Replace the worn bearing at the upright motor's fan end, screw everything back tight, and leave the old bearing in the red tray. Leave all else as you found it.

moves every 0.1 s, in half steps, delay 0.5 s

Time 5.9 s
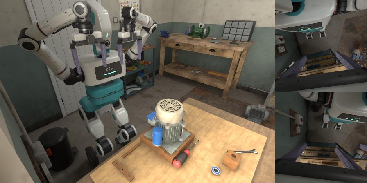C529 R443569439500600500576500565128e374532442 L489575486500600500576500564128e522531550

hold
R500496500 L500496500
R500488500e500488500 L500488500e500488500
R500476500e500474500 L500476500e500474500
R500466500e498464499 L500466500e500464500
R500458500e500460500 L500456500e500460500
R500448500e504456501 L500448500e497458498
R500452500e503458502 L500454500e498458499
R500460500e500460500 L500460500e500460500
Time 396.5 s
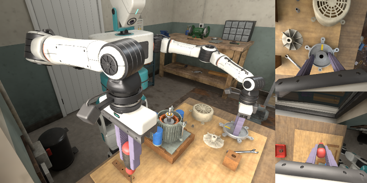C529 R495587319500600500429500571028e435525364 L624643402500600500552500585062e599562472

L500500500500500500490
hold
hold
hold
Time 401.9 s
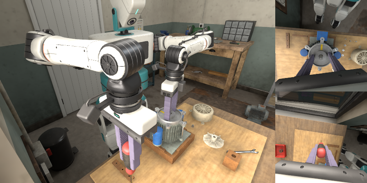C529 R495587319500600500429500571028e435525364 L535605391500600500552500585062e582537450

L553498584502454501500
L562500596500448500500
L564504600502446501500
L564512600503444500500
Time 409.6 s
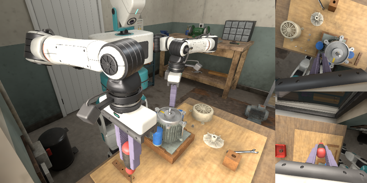C529 R495587319500600500429500570028e435525364 L540605407500600500448500415009e593547461

L500502500499600502500
L501502498499560502500
L501502498500520500500
hold
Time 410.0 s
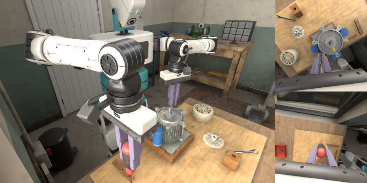C529 R495587319500600500429500571028e435525364 L540605407500600500402500480009e593548460

hold
L501502498500500500509
hold
hold
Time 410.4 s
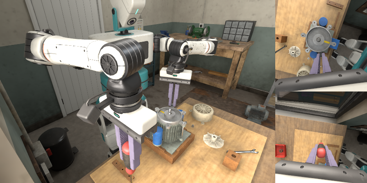C529 R495587319500600500429500571028e435525364 L540605407500600500407500537009e593549460

hold
L500498500497474500500
L499498502497430500500e506488509
L499498502498400503500
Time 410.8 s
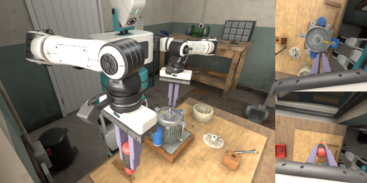C529 R495587319500600500429500571028e435525364 L540605407500600500408500538013e593549460

L500498500498392503500
L500500500498392503500
L500500500497392505500
L500500500498392506500e506494509
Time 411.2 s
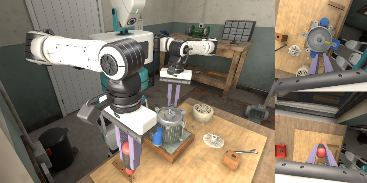C529 R495587319500600500429500571028e435525364 L541605407500600499401500514018e593549461

L500500500498392506500
L500502500498392506500
L500502500499392509500e506492512
L500500500500392510500
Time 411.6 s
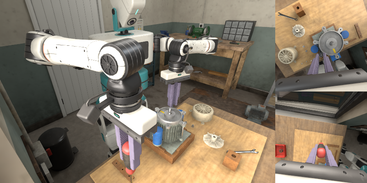C529 R495587319500600500429500571028e435525364 L540605407499600496423496437018e594548462

L502498501500392510500
L499500502499394512500
L500502500499394512500
L500502500501392513500e504496508
